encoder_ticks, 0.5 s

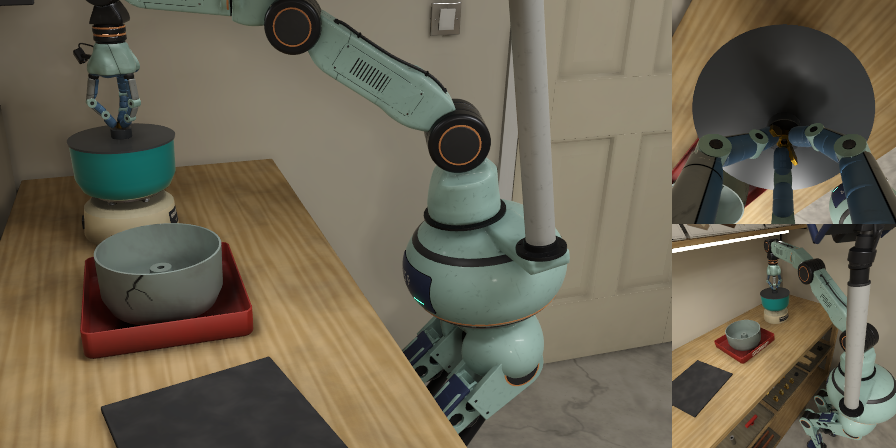R joints 18 40 36 3 95 150, 588 -185 234, 0 -1 -100, -98 -22 0, 11, tips 0 -14 145, 13 6 144, -11 5 145. Torso joints 209. Base. Camera 568 1246 585, -26 -89 -38, -96 28 0
2253,2499,2453,2078,3126,3755,11,0,-14,145,13,6,144,-11,5,145,209,0,0,2048

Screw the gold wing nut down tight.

2254,2502,2447,2079,3131,3996,49,0,-35,146,28,16,146,-30,17,146,209,0,0,2048
